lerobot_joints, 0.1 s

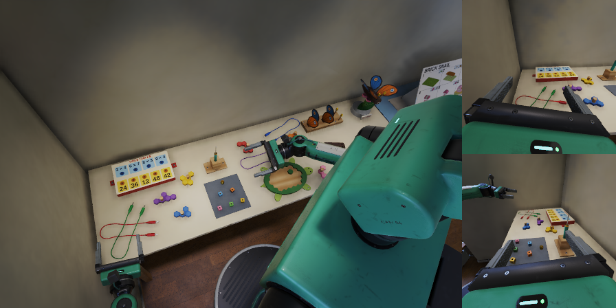R joints -30 36 2 108 -58 43 -107, 399 -274 151, 58 79 -19, 81 -57 13, 110. L joints -10 17 6 101 89 -39 95, 565 271 170, 81 -56 -16, -59 -79 -20, 109. Torso joints 788. Base. Camera 181 268 1108, 27 -46 -85, -80 -60 6
{"right_j1.pos": -30.0, "right_j2.pos": 36.1, "right_j3.pos": 1.5, "right_j4.pos": 107.9, "right_j5.pos": -57.7, "right_j6.pos": 43.2, "right_j7.pos": -107.1, "right_grip.pos": 100, "left_j1.pos": -9.7, "left_j2.pos": 17.1, "left_j3.pos": 5.5, "left_j4.pos": 101.1, "left_j5.pos": 89.3, "left_j6.pos": -38.5, "left_j7.pos": 94.6, "left_grip.pos": 99, "t1.pos": 787.6, "forward.pos": 0.0, "left.pos": 0.0, "turn_left.pos": 0.0}

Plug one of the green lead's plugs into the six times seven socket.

{"right_j1.pos": -28.6, "right_j2.pos": 36.4, "right_j3.pos": -1.7, "right_j4.pos": 110.1, "right_j5.pos": -61.3, "right_j6.pos": 36.5, "right_j7.pos": -102.2, "right_grip.pos": 64, "left_j1.pos": -9.6, "left_j2.pos": 18.8, "left_j3.pos": 4.4, "left_j4.pos": 100.9, "left_j5.pos": 85.8, "left_j6.pos": -38.6, "left_j7.pos": 99.3, "left_grip.pos": 68, "t1.pos": 787.5, "forward.pos": 0.0, "left.pos": 0.0, "turn_left.pos": 0.0}
